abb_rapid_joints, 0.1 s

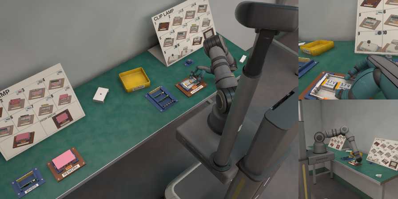R joints 26 71 -32 93 -81 -89 87, 415 -176 29, 6 78 -62, 100 -5 3, 15, tips 13 20 105, 13 57 106, 6 38 55. Torso joints 577. Base. Camera -338 738 1252, 50 -40 -77, -63 -77 -1
MoveAbsJ [26.2,71.0,-32.5,93.3,-81.4,-88.7,86.6], vmax, fine, tool0;
g_MoveTo 14.9;
Set_thumb [13.0,19.8,104.6];
Set_index [12.5,57.2,105.6];
Set_middle [5.8,37.6,54.7];
Set_torso [576.8];
Set_base [0.0,0.0,0.0];

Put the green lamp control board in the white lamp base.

MoveAbsJ [27.7,69.7,-34.2,92.2,-83.5,-90.6,88.2], vmax, fine, tool0;
g_MoveTo 14.6;
Set_thumb [13.3,20.6,104.5];
Set_index [13.0,58.4,105.6];
Set_middle [4.8,37.6,58.7];
Set_base [0.1,0.0,0.0];
